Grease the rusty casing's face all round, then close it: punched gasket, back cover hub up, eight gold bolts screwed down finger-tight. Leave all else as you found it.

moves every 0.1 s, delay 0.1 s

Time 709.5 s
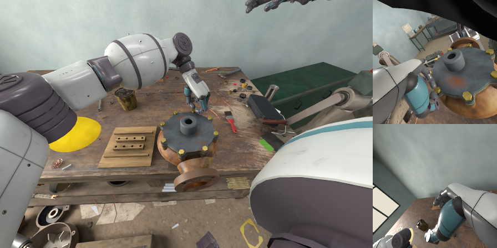C548 R572511419412538471469502595084t521506653i530610655m506610655e621453306 L511593359503600496426505567002t522459632i528430636m509444579e423539299 E462548

L495500500501501500500t502492497i501511494
L494500498501502500500t501500500i501500500
L493500498t501501500i501499500
L493500498500500500500i501499500
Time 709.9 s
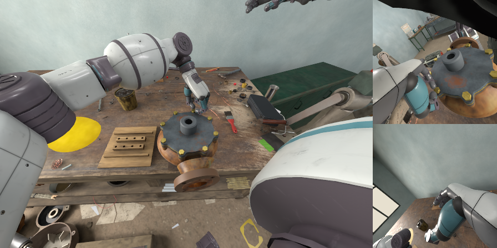C548 R572511419412538471469502595084t521506653i530610655m506610655e620453306 L510593359503600496427505568003t521459632i528428637m509444579e422539298 E462548

L495501499500496500500t500502500i500500499
L497501500500490500500t500502500i500501499e489499495
L498501501500482499500t500505500i500497499m500500501
L498500501501472499500t501508501i498490499m500501506e467496484
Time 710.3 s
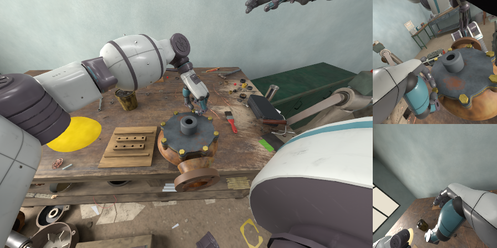C548 R572512419412538471469502595084t521506653i530610655m506610655e621453306 L509593359503600496418505558007t522462632i528426637m509444579e418540296 E462548

L497501501501465499500t502507501i498488498m500502509
L497499500501463499500t502503501i498491499m500502509e461488478
L498499500501470498500t501499500i499498500m500500507
L500498500501484498500t501498500i500502500m499500505
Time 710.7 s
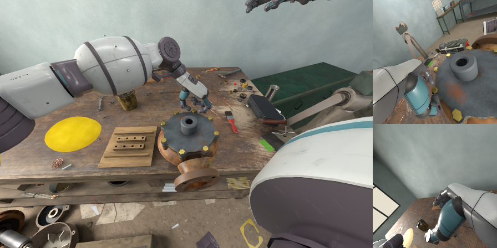C548 R572511419412538471469502595084t521506653i530610655m506610655e621453306 L509593359504600498401504515017t524467633i526415635m509446589e405535289 E462548

hold
Li500502500
hold
hold
